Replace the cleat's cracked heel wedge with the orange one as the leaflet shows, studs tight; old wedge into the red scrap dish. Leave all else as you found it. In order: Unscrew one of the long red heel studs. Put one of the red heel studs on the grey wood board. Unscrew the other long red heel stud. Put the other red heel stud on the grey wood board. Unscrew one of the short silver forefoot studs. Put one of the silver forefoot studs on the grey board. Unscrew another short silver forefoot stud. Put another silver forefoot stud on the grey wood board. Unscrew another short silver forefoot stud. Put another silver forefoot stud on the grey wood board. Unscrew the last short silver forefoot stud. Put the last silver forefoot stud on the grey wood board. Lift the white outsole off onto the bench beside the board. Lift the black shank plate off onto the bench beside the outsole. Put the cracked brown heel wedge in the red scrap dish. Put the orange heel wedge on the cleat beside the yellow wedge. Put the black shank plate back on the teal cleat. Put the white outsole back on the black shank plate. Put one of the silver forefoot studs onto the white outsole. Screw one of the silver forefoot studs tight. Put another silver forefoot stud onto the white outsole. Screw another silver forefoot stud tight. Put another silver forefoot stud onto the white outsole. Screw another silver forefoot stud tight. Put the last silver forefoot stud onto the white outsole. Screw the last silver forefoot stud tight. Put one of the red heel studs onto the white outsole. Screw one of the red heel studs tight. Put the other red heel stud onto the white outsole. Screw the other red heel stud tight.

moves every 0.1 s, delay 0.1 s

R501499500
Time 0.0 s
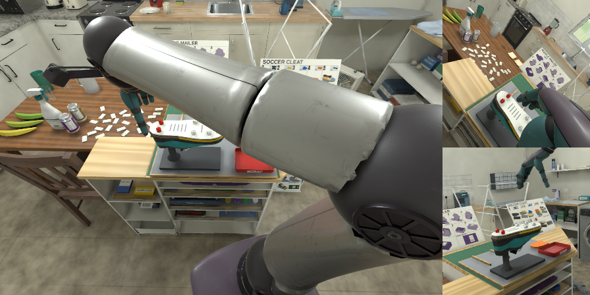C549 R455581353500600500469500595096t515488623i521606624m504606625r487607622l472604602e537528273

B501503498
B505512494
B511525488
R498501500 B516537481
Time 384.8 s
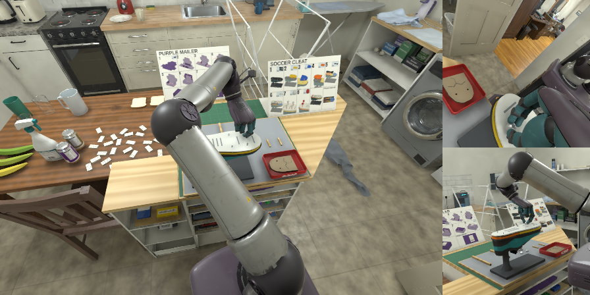C549 R527633391502600501554500416007t515535624i523555624m507559625r490541559l479541554e483567329

hold
Rm499498500r500500501
R500502499t501502499m500499500
R500499499t500499500i500501500m500501500r500500499l500500499
Rt500497500i500503500m501503500
R501499499t500495500i500505500m500505500
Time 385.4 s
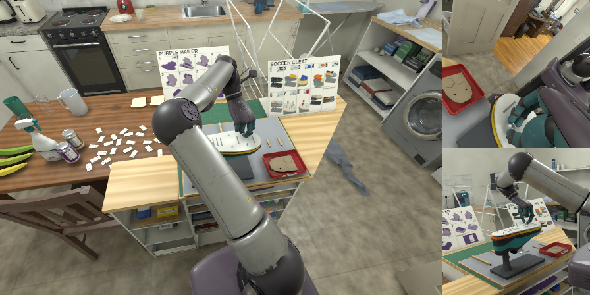C549 R527633391502600501553500415008t515534624i523556624m507558625r490541560l478540554e483568329

R501494499499497501500t500490500i500512500m500509500r500500502l500500502
R501486499500492501500t500493501i500511501m500508501l500500502
R502481501500479501500
R504481504500465501500m500503500r500500502l500500502
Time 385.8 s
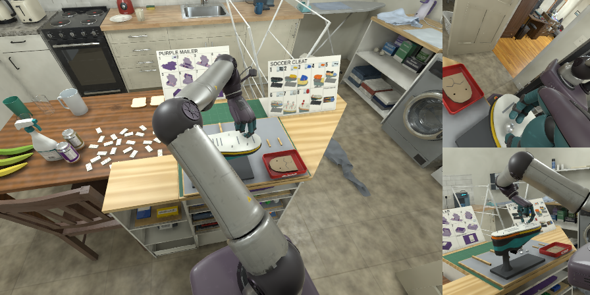C549 R526631391501600500555500417026t515526624i523566625m507567625r490541561l478540555e483567329

R507485507500451500500t501499500r500500502
R508490510500442500500m499501500r500500502
R509494512500437499500r500500502l501500501
R509497513500435499500r500500502l501500501
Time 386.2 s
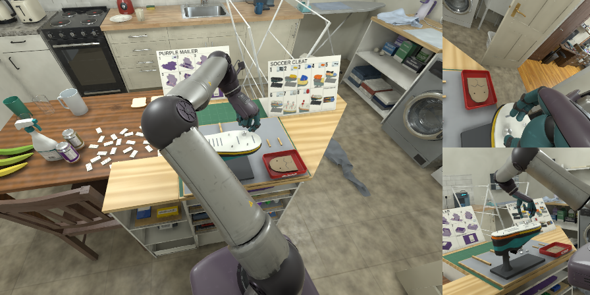C549 R528626393499600500587501451030t515524624i523569625m507569625r490541563l478540557e482559319

R510499513500434499500
R510500513500433499500r500499501l500499501
R510500513500433500500r500499501
R509500513501434500500
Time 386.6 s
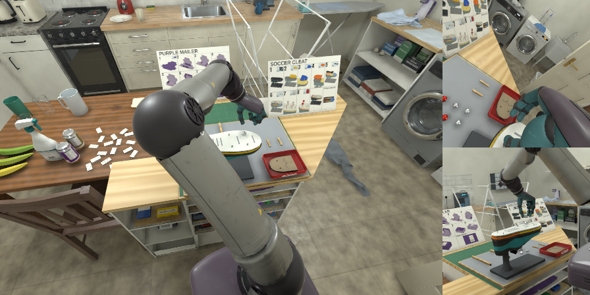C549 R531625398500600499598500521030t515524624i523569625m506570625r490541565l478540558e488547306

R509500512501438500500l501500501
R508500511501444500500l501500501
R508499510501449500500
R507499509502454500500
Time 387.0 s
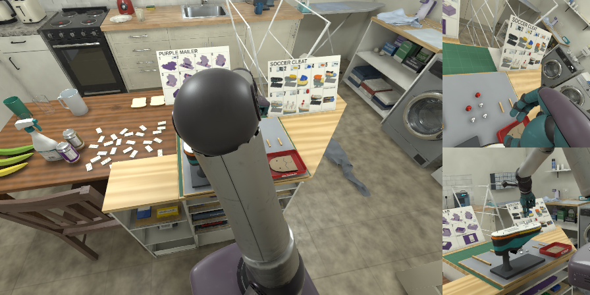C549 R533626402500600498560502580030t515524624i523569625m506570625r490540566l479539559e506536300

R508499508502457501500
R508499508502459501500
R508500508501459501500
R508500509501457501500
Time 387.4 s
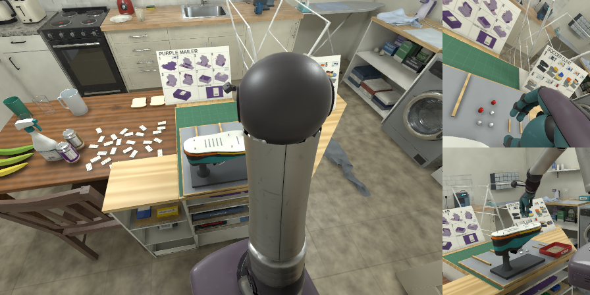C549 R535627405501600498514502599030t515524624i523569625m506570625r490540566l479539560e523533301

R508501510501456501500
R508504511501450502500
R509507513501444502500
R510514514501438503500
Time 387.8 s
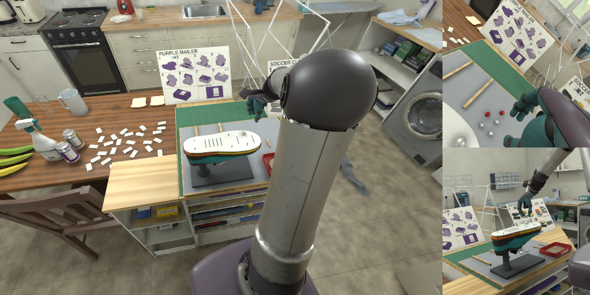C549 R537628408502600498466502594030t515524624i523569625m506570625r490540566l479539560e537534307

R511522515501436503500
R512539514501441503500
R512559514500449502500e535558562
R511575513500457502500e527565561
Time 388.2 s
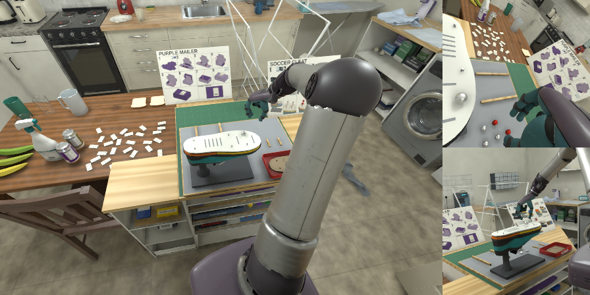C549 R540634413502600500414502551030t515524624i523569625m506570625r490540566l479539560e552546323

R509583512500462501500
R508581510500467501500
R507573508500472500500
R505558505500480500500
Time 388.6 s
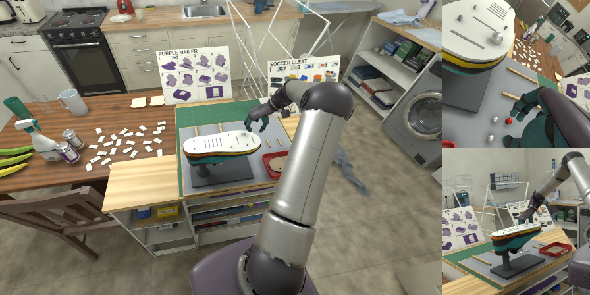C549 R543660417500600500400500507030t515524624i523569625m506570625r490540566l479539560e560567342

R502543503
R501527500
hold
hold
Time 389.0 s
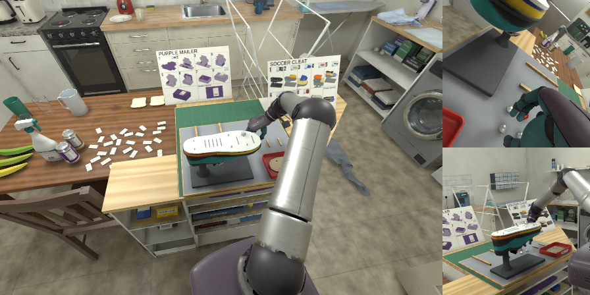C549 R545676419500600499401500490030t515524624i523569625m506570625r490540566l479539560e561582349

R499501499
hold
hold
hold
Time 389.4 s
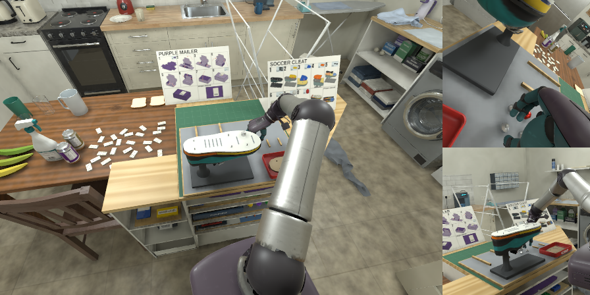C549 R545678419500600500401500490030t515524624i523569625m506570625r490540566l479539560e562583350

hold
R499499499
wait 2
R498507498t500502500i500499500m500499500
R498515497t500507499i500497500m500496499r500500499l500500499
R498520497t500504499i500498499m500498499r500500499l500499500
R499518498t500499500i501500500m501500500r500500501
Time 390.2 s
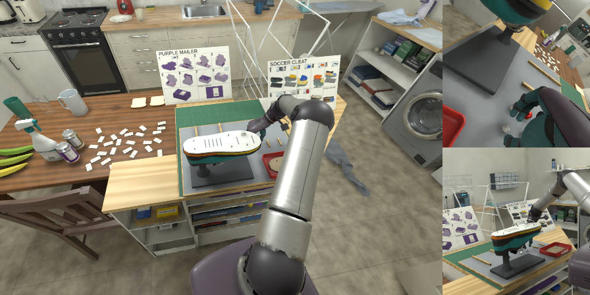C549 R544680419500600500401500490027t515526624i523568625m506569625r490540566l479539559e562584350

R499512498m500501500r500500501l500500501
hold
hold
hold
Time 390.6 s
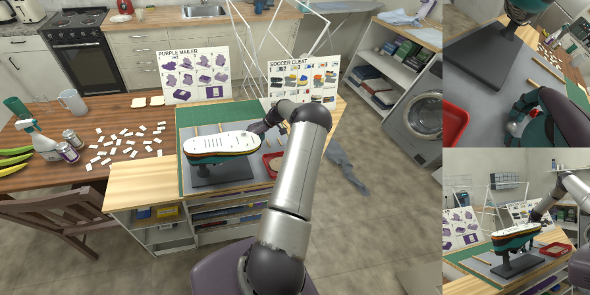C549 R544685418500600499401500490027t515526624i524568625m506568625r490540566l479539560e562586351

hold
Rt500505500i500495500m500496500
hold
Ri500495500
Rt500504500i500495500m500496500
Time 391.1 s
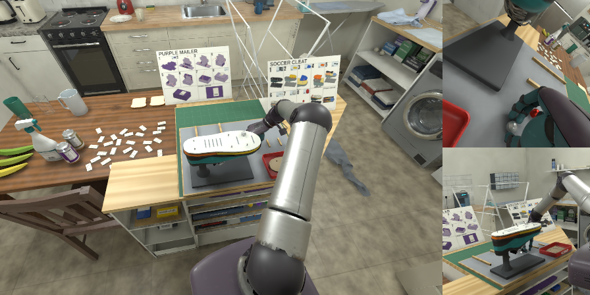C549 R544685418500600500401500490020t515529624i524564625m506565625r490540566l479539560e562586351

Rt500503500i500495500m500496500
Rt500503500i500495500m500496500
Rt500504500i499494500m500496500
Rt500499500i499496500m500496500
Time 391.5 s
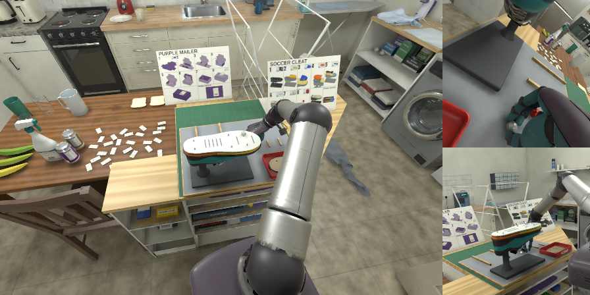C549 R544685418500600500401500490013t515532624i524559626m506561625r490540566l479539560e562586351

Rt500503499i499498499m500500499l500500499
Rt500508498i499497498m500499499r500500498l500500498
Rt501513496i499496498m500498498r500500497l501500497
Ri499495498m500496498
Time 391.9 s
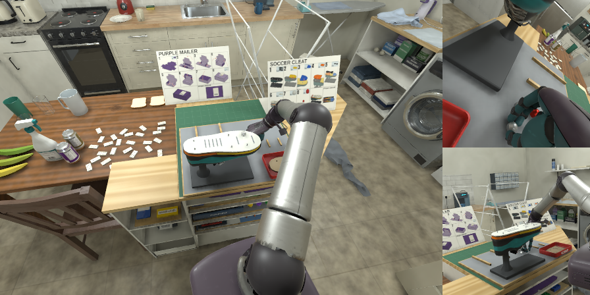C549 R544685418500600500401500490011t515533624i524558625m506560625r490540565l478539559e562586351

Ri499494498m500495498r500500497l501501497
Ri499493498r500500497
Rl501500498
Rr500500497l500500498
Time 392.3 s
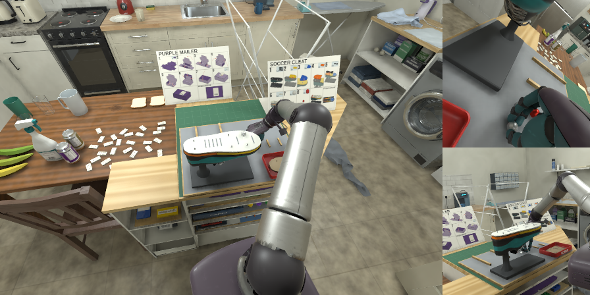C549 R544685418500600500401500490010t515534624i524558625m506560625r490540562l479540555e562586351

hold
Rr500501497l500500498
hold
Rr500501498l500501498
R500495499
R500488499
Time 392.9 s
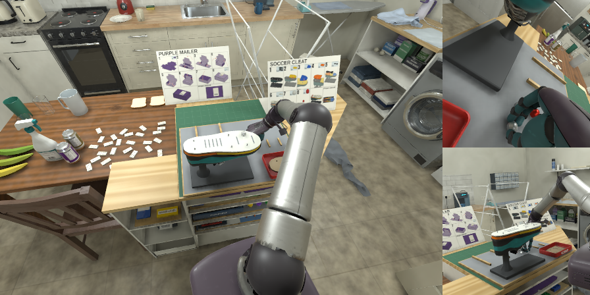C549 R544685418500600500401500490010t515534624i524558626m506560625r490541558l479540553e562586351

R500475499r499501499l500501499
R499459497
R498443496
R498427494r500501499
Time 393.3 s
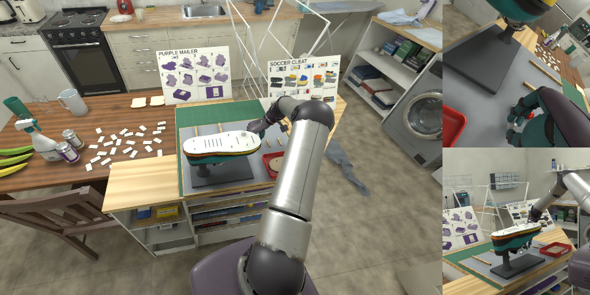C549 R544678418500600500401500490010t515534624i524558626m506560625r490542557l478542551e562582349

R497417492500499500500
R496412489500498500500
R493413482500494500500
R490417472500486500500e486460473
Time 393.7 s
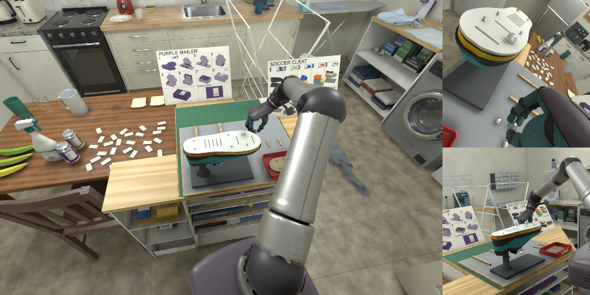C549 R543653416500600500401500489010t515534624i524558626m506560625r490542556l478542551e560568342

R484430456500475500500
R478448440499463500500
R474468429499454500500
R472484425499450500500
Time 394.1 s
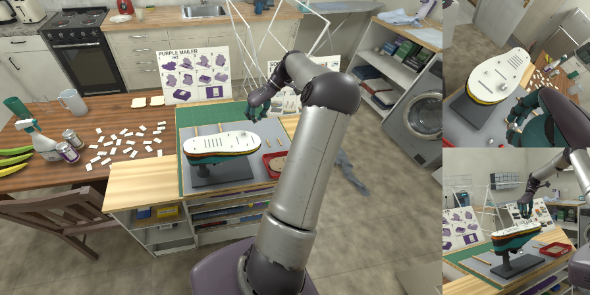C549 R539630405500600501406501467010t515534624i524558626m506560625r490542556l478542551e555555333

R475496432499453500500
R479505445499458500500
R486512462498467500500
R492517478499476500500
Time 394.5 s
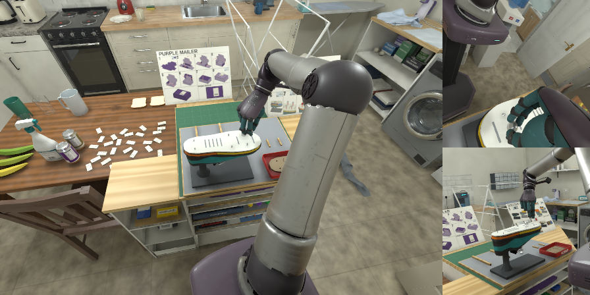C549 R531626383501600501435501424010t515534624i524558626m506560625r490542556l478542551e550546324

R497515490499485500500
R499510496
hold
hold
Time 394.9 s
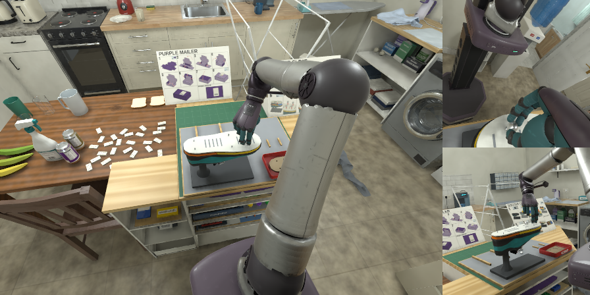C549 R529631378500600500453500412010t515534624i524558626m506560625r490542556l478542551e549545324

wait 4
R501500499
hold
hold
R501502499
R502503499
